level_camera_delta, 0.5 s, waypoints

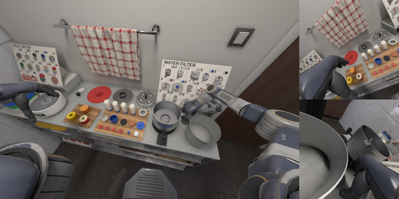R 270 634 377, -1 100 1, -96 -1 -29, 45, tips 15 6 125, 15 88 126, 6 44 74, -10 40 66, -21 39 59. L -407 321 236, 0 100 0, -9 0 -100, 96, tips 15 12 123, 21 -106 124, 4 -106 125, -13 -107 122, -28 -104 102. Base. Head 5 50. Camera 1500, 0 77 64, 100 0 0

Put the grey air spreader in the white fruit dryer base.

R498529494500500500502t500499500i500502499m500500501r500501501l500500501 L500500500 E501499
